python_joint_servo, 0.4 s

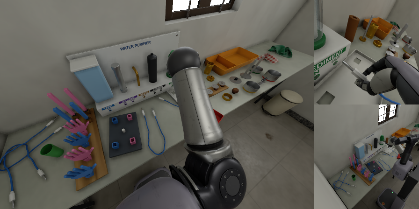R joints 122 11 -34 92 40 5 34, 517 -485 84, 40 2 -91, 4 -100 0, 2, tips 13 30 104, 13 51 105, 6 38 53, -8 35 48. Torso joints 809. Base. Head -29 53. Camera 116 -37 624, 53 -29 -80, -48 -87 0
arm.servo_j([2.133, 0.195, -0.587, 1.612, 0.702, 0.081, 0.598])
arm.gripper.move(0.002)
arm.move_thumb(0.013, 0.030, 0.104)
arm.move_index(0.013, 0.051, 0.105)
arm.move_middle(0.006, 0.038, 0.053)
arm.move_ring(-0.008, 0.035, 0.048)
torso.move(0.809)
base.move(0.000, 0.000, 0.000)
head.move(-0.505, 0.924)

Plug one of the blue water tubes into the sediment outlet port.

arm.servo_j([1.917, 0.183, -0.632, 1.409, 0.799, 0.008, 0.668])
arm.gripper.move(0.000)
arm.move_thumb(0.016, 0.048, 0.097)
arm.move_index(0.017, 0.031, 0.096)
arm.move_ring(-0.008, 0.036, 0.047)
head.move(-0.508, 0.924)
